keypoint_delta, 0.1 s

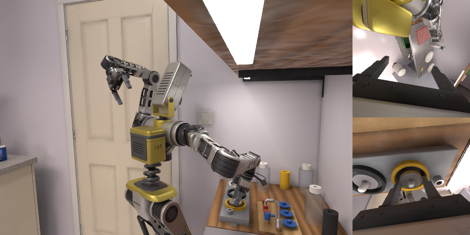R 270 526 1048, -33 94 5, -14 0 -99, 54. L -249 27 1130, 45 76 -46, 51 -64 -57, 110. Base. Camera 586, 0 12 99, 100 2 0

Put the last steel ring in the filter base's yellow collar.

R500500500499499495501499505 B500500500
